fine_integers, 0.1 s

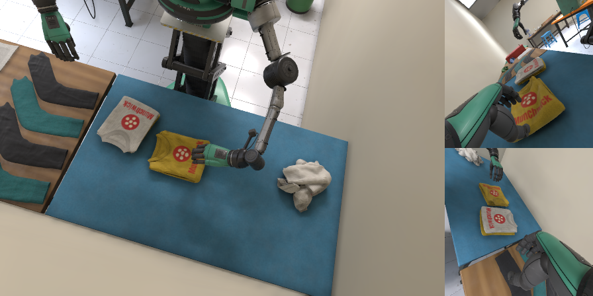R 368 -346 214, 0 1 -100, 81 59 1, 46, tips 15 16 124, 21 77 125, 4 77 125, -13 77 122, -28 79 109. L 564 226 91, 1 -35 -94, -2 94 -35, 51, tips 15 -15 124, 21 -80 125, 4 -83 125, -12 -82 122, -27 -84 109. Base. Camera 874 296 1031, -36 -2 -93, -28 95 9
36770,-34601,21446,-14298,-27967,-169,4558,1538,1641,12442,2073,7728,12512,415,7669,12494,-1263,7727,12190,-2751,7947,10897,56354,22598,9116,-317,30827,-5550,5105,1489,-1538,12437,2091,-7958,12518,391,-8327,12523,-1214,-8243,12182,-2750,-8421,10917,0,0,0

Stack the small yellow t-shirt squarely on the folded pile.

36748,-34598,21442,-14298,-27966,-171,4596,1543,1649,12403,2068,7715,12510,423,7676,12481,-1258,7723,12195,-2736,7897,10885,56394,22178,8115,-315,30829,-5542,5471,1486,-1218,12431,2091,-8118,12518,390,-8177,12522,-1217,-8218,12180,-2752,-8474,10912,0,4,0
